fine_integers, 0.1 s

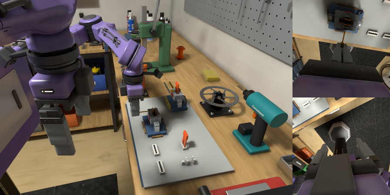R 346 -95 280, 0 0 -100, 0 -100 0, 94. L 432 189 98, 0 0 -100, 21 -98 0, 8. Base. Camera 483 -368 527, -2 83 -55, 100 1 -1
34585,-9540,28031,-31408,-2,-6,9400,43249,18946,9823,31206,3326,-4,843,0,0,0

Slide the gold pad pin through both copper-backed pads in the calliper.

34600,-9537,28026,-31413,-2,-11,9400,43474,19019,9257,31207,3332,17,0,9,0,0
